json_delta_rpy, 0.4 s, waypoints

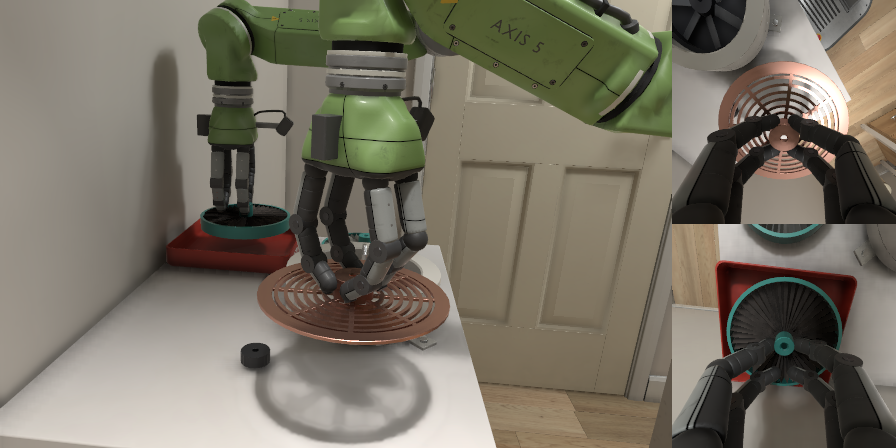R 637 -221 81, 0 0 -100, 0 100 0, 17, tips 19 -16 147, 18 17 147, -18 11 145, -18 -12 145. L 478 181 129, 0 0 -100, -71 71 0, 8, tips 19 11 145, 18 -13 144, -18 -11 144, -18 11 144. Base. Camera 515 586 298, -5 -96 -29, -100 3 5

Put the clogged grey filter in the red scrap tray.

{"right": {"position": {"x": 1.2, "y": -2.2, "z": -34.9}, "rotation": {"roll": 0.1, "pitch": 0.1, "yaw": 0.0}, "grip": 0.02, "thumb": {"thumb_x": 0.0, "thumb_y": 3.0, "thumb_z": -0.9}, "index": {"index_x": 0.0, "index_y": -4.0, "index_z": -1.0}, "middle": {"middle_x": 0.0, "middle_y": 2.0, "middle_z": 1.0}, "ring": {"ring_x": 0.0, "ring_y": -2.0, "ring_z": 1.0}}, "left": {"position": {"x": -0.1, "y": 0.0, "z": 0.3}, "grip": 0.00, "thumb": {"thumb_x": -1.5, "thumb_y": -9.0, "thumb_z": -4.0}, "index": {"index_x": 3.0, "index_y": 13.0, "index_z": -6.0}, "middle": {"middle_x": 3.0, "middle_y": 11.0, "middle_z": -5.0}, "ring": {"ring_x": 3.0, "ring_y": -13.0, "ring_z": -6.0}}, "base": {"forward": 0.2, "left": -0.1, "turn_left": 0.0}}
